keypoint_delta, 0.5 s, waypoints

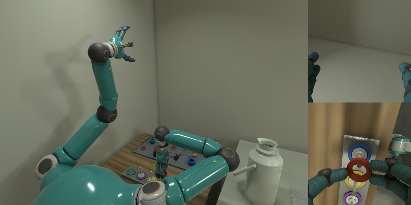R 16 664 792, 0 100 0, -34 0 -94, 30, tips 0 -26 130, 12 22 131, -12 21 130. L -116 26 912, 36 -8 93, 14 99 3, 126, tips 0 75 145, 12 -74 147, -12 -74 147. Base. Camera 756, -2 33 94, 100 5 0

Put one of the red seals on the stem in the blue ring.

R500547500494500486505500515t500507497i500495498m500496499 L500500500 B500500500
